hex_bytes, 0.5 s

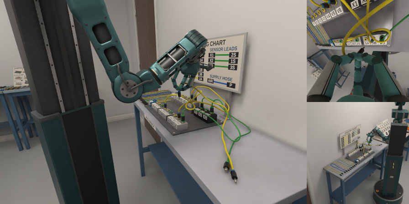R 115 160 706, -24 88 41, -46 27 -85, 0, tips 0 -10 153, 3 2 149, -9 5 151. Base. Camera 1230, -2 30 95, 100 6 0

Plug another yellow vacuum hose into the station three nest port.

872887B5C873768760FFF8007F280A81B80D81D7E2810819800800800
